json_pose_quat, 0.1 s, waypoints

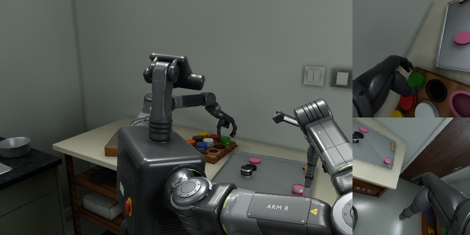R 416 -185 231, 0 0 -100, 94 34 0, 96, tips 15 -12 123, 21 106 124, 4 106 125, -13 107 122, -28 104 102. L 565 575 70, 0 0 -100, -100 8 0, 53, tips 15 -12 125, 24 -81 125, 6 -80 126, -10 -43 56, -22 -41 51. Base. Camera -222 -781 646, 34 89 -29, 93 -36 -1
{"right": {"position": [0.416, -0.185, 0.231], "rotation": [0.000, 0.573, 0.819, 0.000], "gripper": 0.096, "thumb": [0.015, -0.012, 0.123], "index": [0.021, 0.106, 0.124], "middle": [0.004, 0.106, 0.125], "ring": [-0.013, 0.107, 0.122], "little": [-0.028, 0.104, 0.102]}, "left": {"position": [0.565, 0.575, 0.070], "rotation": [0.001, 0.677, -0.736, 0.000], "gripper": 0.053, "thumb": [0.015, -0.012, 0.125], "index": [0.024, -0.081, 0.125], "middle": [0.006, -0.080, 0.126], "ring": [-0.010, -0.043, 0.056], "little": [-0.022, -0.041, 0.051]}, "base": [0.000, 0.000, 0.000]}

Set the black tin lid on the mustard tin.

{"right": {"position": [0.416, -0.186, 0.231], "rotation": [0.003, 0.579, 0.815, 0.003]}, "left": {"position": [0.557, 0.491, 0.091], "rotation": [0.003, 0.677, -0.736, -0.004], "gripper": 0.058, "thumb": [0.015, -0.011, 0.125], "index": [0.024, -0.083, 0.126], "middle": [0.007, -0.083, 0.126], "ring": [-0.010, -0.040, 0.061], "little": [-0.021, -0.040, 0.056]}, "base": [-0.001, 0.000, 0.000]}
